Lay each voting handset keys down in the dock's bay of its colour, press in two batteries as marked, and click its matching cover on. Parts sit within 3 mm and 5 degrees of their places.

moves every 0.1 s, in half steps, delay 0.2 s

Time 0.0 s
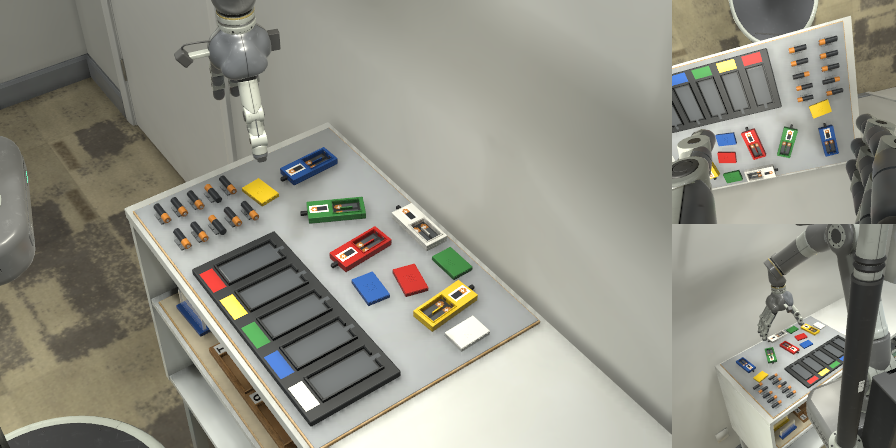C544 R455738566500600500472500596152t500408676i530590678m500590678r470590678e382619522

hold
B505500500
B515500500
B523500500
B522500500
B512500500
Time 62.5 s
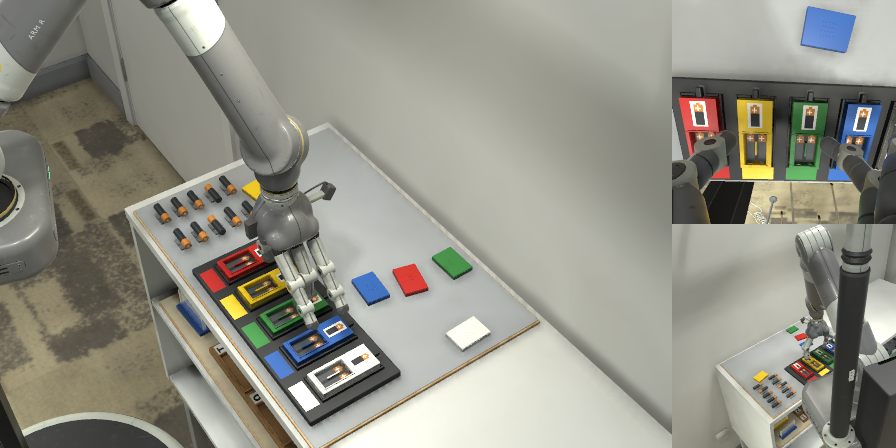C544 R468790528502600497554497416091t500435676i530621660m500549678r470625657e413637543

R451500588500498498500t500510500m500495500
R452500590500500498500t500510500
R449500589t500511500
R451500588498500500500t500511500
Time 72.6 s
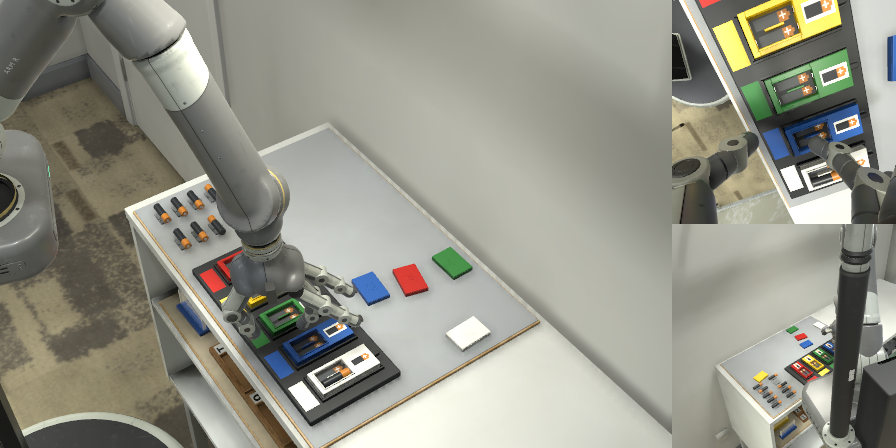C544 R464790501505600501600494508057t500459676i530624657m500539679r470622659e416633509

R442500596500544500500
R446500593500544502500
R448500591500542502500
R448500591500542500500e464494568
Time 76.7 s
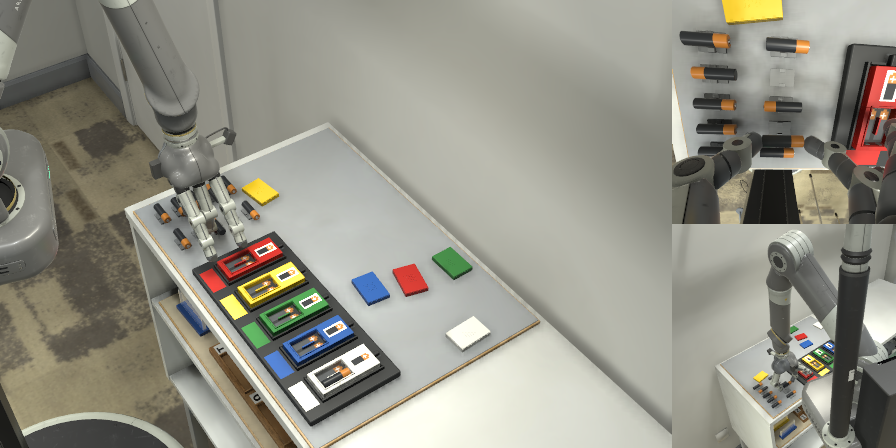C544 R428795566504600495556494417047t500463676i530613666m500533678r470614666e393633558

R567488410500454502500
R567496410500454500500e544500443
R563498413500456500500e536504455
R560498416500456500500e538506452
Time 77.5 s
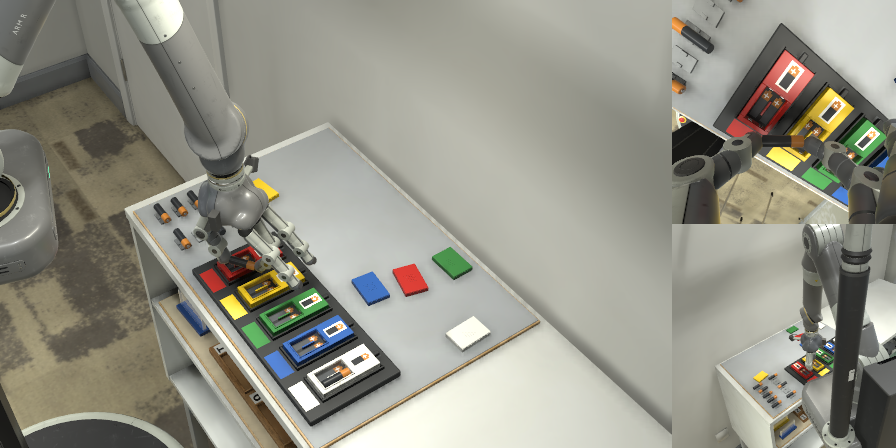C544 R454790528505600498595495471047t500463676i530613666m500533678r470614666e411631527

R568500404500452500500e533518417
R571500401500450498500e531522413
R573500399500448498500e527526414
R573500399500448500500e527532414
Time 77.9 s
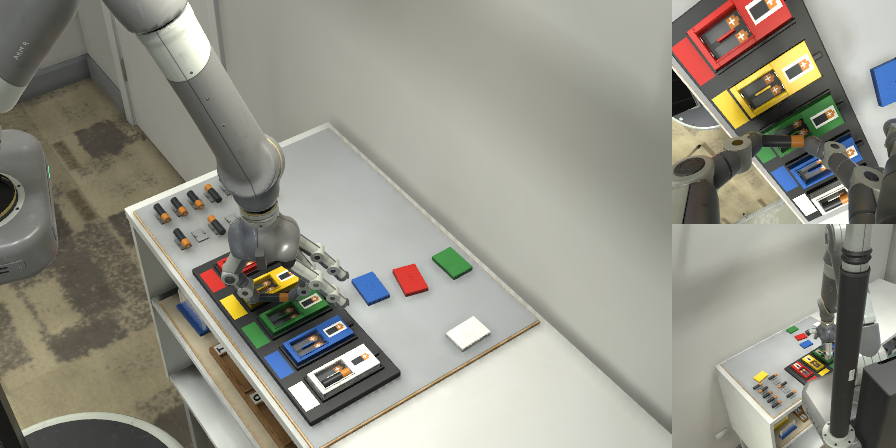C544 R467790510505600500600495503047t500463676i530613666m500533678r470614666e417634513

R571504401500448500500e525538416
R557510422500460498500e523536435
R536518451500476498500e517530460
R516514477500488498500e512520479
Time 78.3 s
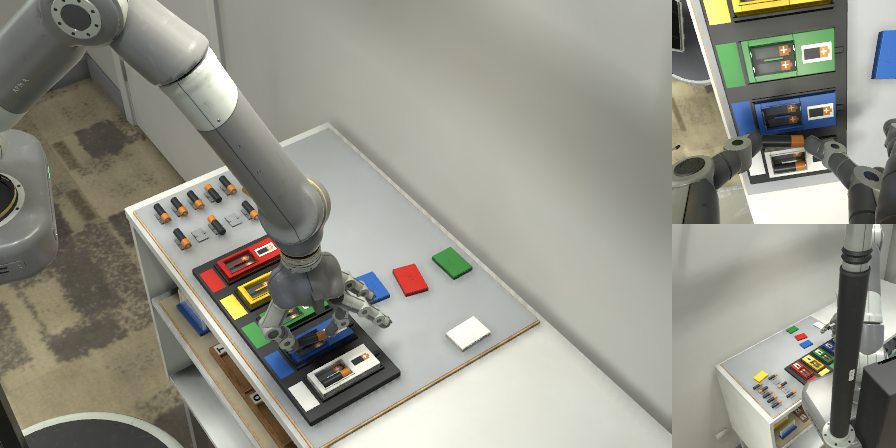C544 R483790488504600502590495543047t500463676i530613666m500533678r470614666e423641494

R507506493e505508493
R504502497500498498500e502502500
R500500500
hold
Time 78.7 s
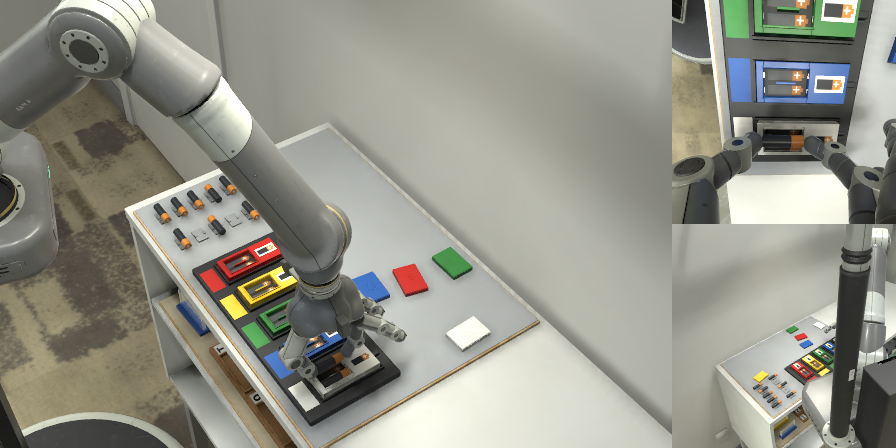C544 R488793481504600503584495553047t500463676i530613666m500533678r470614666e426645488

hold
R500510502498500502500
R502518502497498505500
R502518502
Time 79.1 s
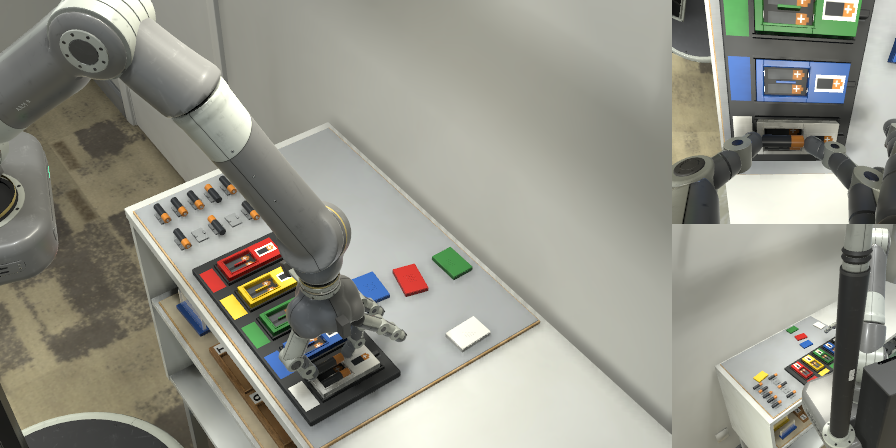C544 R488793481505600503584495554047t500463676i530613666m500533678r470614666e427646488

R500510502t500502500m500497500
R498504500t500501500m500499500
Rt500499500m500501500
Rt500497500m500502500
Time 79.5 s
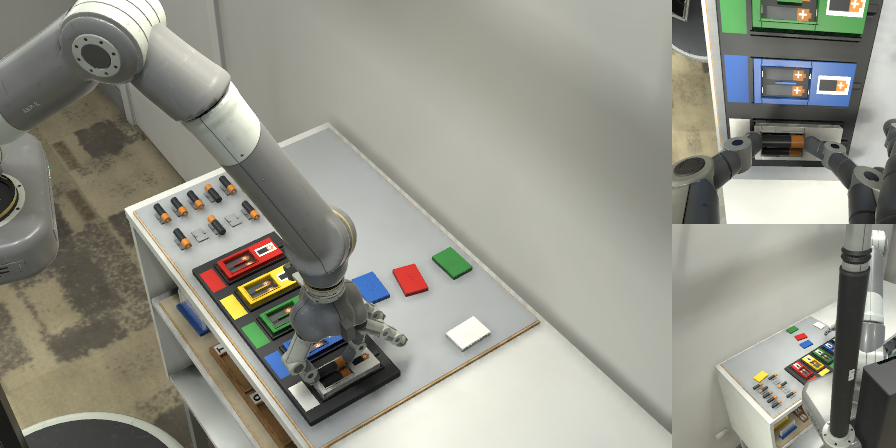C544 R489796481503600502584497555047t500463676i530613666m500533678r470614666e429648489

Rt500496500m500504500
Rt500495500m500504500
Rm500504500
Rt500496500m500505501
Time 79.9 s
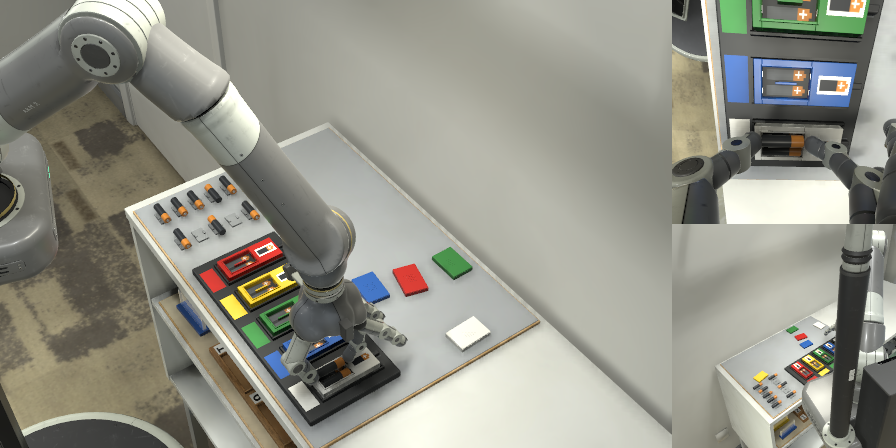C544 R489796481503600502584497555049t500462676i530613666m500534677r470614666e429648489

R500500500m500505501
R500486500m500505501
R495474497t500500501m500504501
R475476484502500500500t500501500i500505497m500501500r500504497
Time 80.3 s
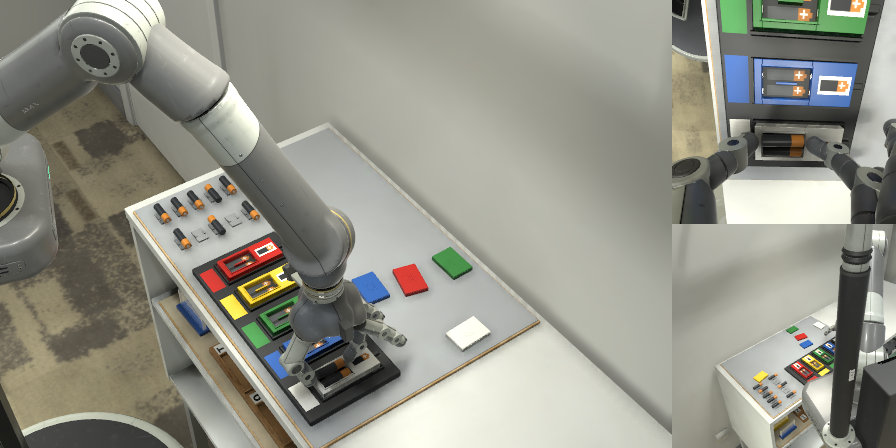C544 R488796481503600502584497555056t500458676i530613666m500537677r470614666e428648489

R456488471502500498500i500508494m500499500r500508494
R458498469i500508493r500509493
R468506480i500506495r500507494
R484514491i500505496
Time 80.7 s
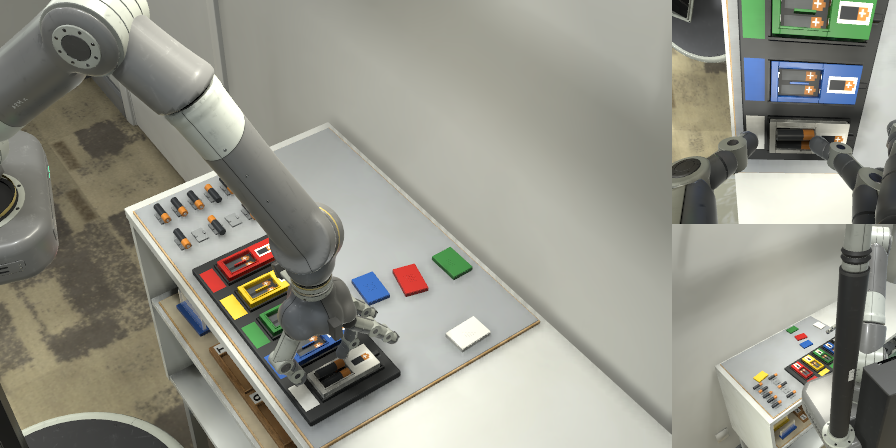C544 R482792477504600502584495555058t500458676i530619662m500540678r470619662e422642486

R495520497r500502498
R500520498r500504497
R500518500
R500516498500500502500r500503498
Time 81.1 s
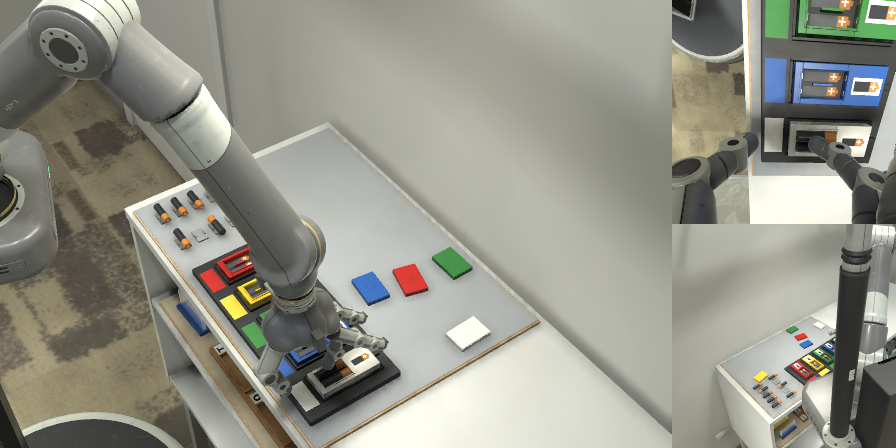C544 R479795475504600503584495555057t500458676i530624657m500539677r470621660e423643484

R498510498
R498496498m500501502
R498480500
R500476500
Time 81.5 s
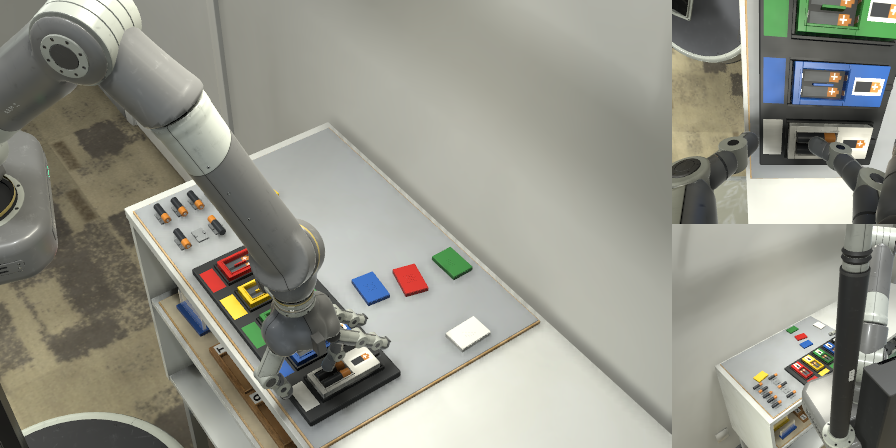C544 R479795475505600504583494555057t500458676i530624658m500539677r470625657e422643483

R500480500
hold
R502498500i500501499
hold
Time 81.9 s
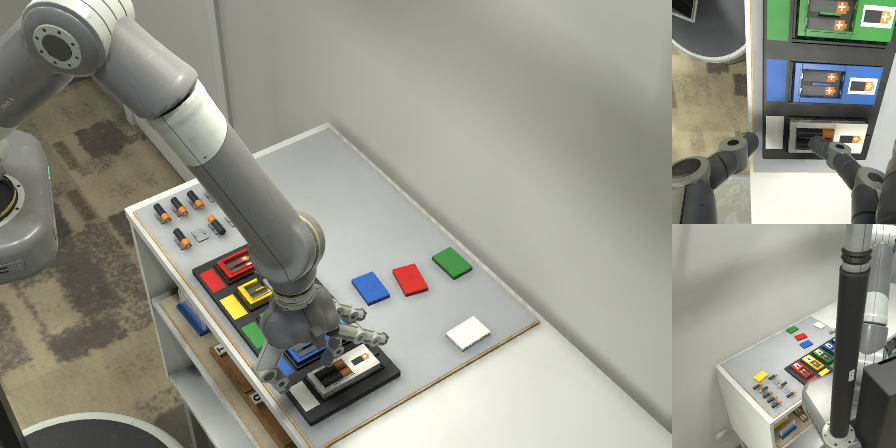C544 R479791475504600503584495555058t500458676i530624658m500540679r470624658e421641484

hold
R491496518500508500500
R481492540500518500500
R465492574500534500500
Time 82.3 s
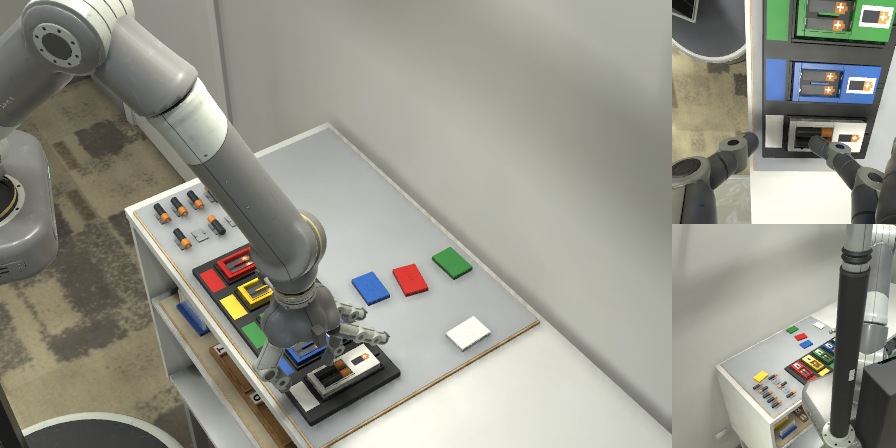C544 R479791475504600503584495555058t500458676i530623658m500540679r470624658e421641485

R452496602500548500500
R446498614500552500500
R446500616500552500500i500502498
R449500607500550500500
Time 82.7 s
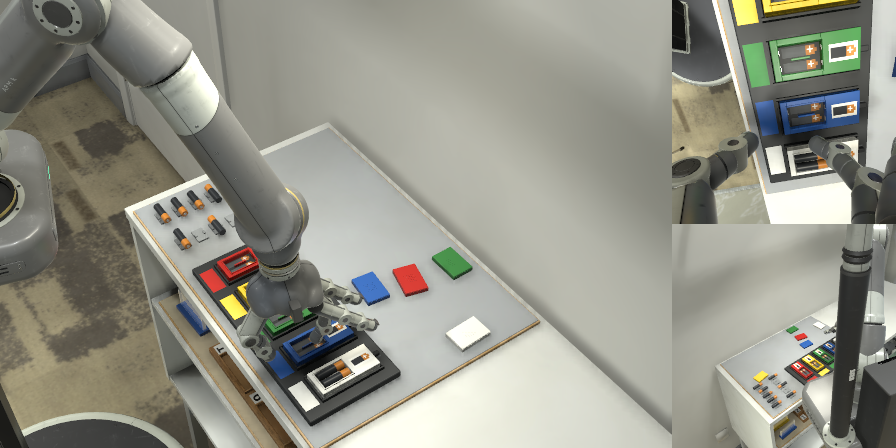C544 R472790490505600502595495532058t500458676i530623658m500540679r470624658e419636496

R452500602500546500500
R455500598500544500500
R455500596500544502500
R455500598500544502500e471494573
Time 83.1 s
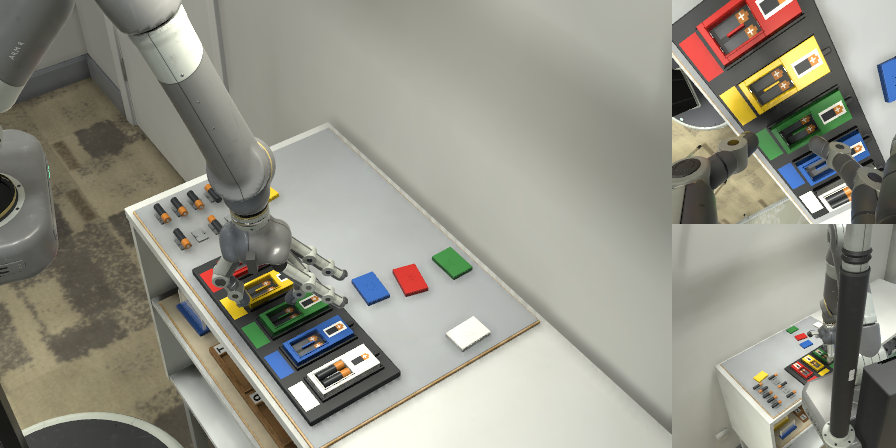C544 R461790514506600500600494493058t500458676i530623659m500540679r470624658e414631517

R453500598500546500500e469496563
R453500598500546500500e468498559
R453500600500546500500e469500554
R453500600500546500500e467502555
